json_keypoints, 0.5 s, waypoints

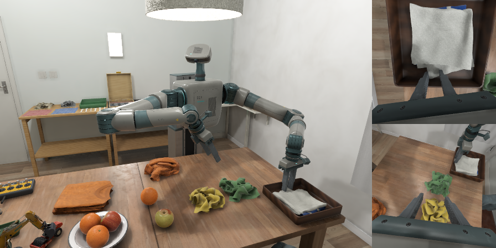R 453 -197 221, 4 50 -87, 100 -8 0, 70. L 634 164 20, 0 0 -100, -8 -100 0, 34. Base. Camera 1229 -830 712, -81 50 -32, 53 85 0
{"right": {"points": [447.5, -256.3, 324.5, 407.6, -193.1, 220.4, 497.4, -200.0, 220.7]}, "left": {"points": [633.5, 164.8, 139.7, 631.6, 137.2, 19.8, 635.8, 191.2, 19.6]}, "base": [0.0, 0.0, 0.000]}

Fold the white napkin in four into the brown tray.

{"right": {"points": [448.1, -256.3, 324.1, 408.1, -193.1, 220.0, 498.0, -200.1, 220.3]}, "left": {"points": [633.6, 164.5, 140.0, 631.5, 137.0, 20.0, 635.6, 191.1, 19.9]}, "base": [-0.2, 0.1, 0.000]}
